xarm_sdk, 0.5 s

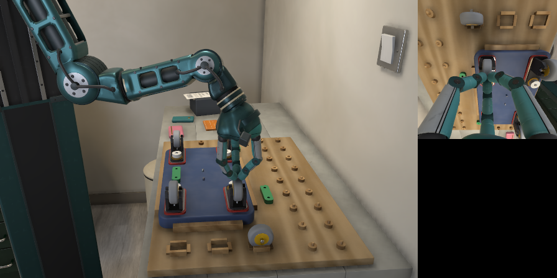R 384 325 936, 0 0 -100, -89 -46 0, 3, tips 0 -10 153, 8 5 153, -9 5 153. Base. Camera 922 -137 1323, -75 53 -40, 59 81 -1
arm.set_servo_cartesian([383.9, 325.0, 936.3, -180.0, 0.1, -62.6])
arm.set_gripper_position(19)
arm.move_thumb(0.0, -10.3, 152.5)
arm.move_index(8.3, 4.8, 152.6)
arm.move_middle(-8.7, 5.0, 152.6)
base.move(0.0, 0.0, 0.0)

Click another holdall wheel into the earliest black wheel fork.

arm.set_servo_cartesian([385.8, 324.1, 922.3, -180.0, 0.1, -62.9])
arm.set_gripper_position(23)
arm.move_thumb(0.0, -10.1, 152.4)
arm.move_index(8.8, 4.7, 152.8)
arm.move_middle(-8.8, 5.6, 152.7)
base.move(-0.1, 0.0, 0.0)
